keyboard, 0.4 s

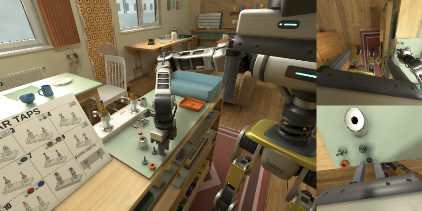R 6 471 469, 0 100 0, 50 0 87, 26. L 151 123 202, 0 100 0, -63 0 78, 110. Base. Camera 513, -2 50 87, 100 4 0

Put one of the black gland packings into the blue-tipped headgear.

R> f2
